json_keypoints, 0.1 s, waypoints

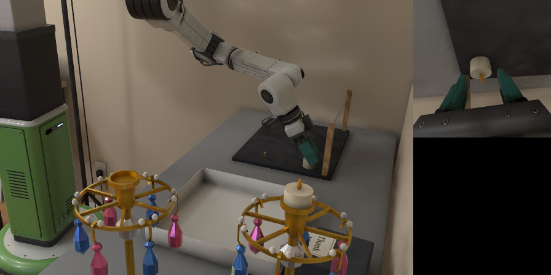R 763 125 851, 54 4 -84, -7 100 0, 56. Base. Camera 759 -1019 1367, -24 89 -39, 96 27 1
{"arm": {"points": [698.2, 120.9, 951.6, 765.5, 87.7, 850.6, 760.5, 163.3, 850.9]}, "base": [0.0, 0.0, 0.000]}

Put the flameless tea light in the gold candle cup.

{"arm": {"points": [698.0, 123.1, 942.7, 764.0, 88.5, 841.3, 759.8, 164.1, 841.1]}, "base": [0.0, 0.4, 0.000]}
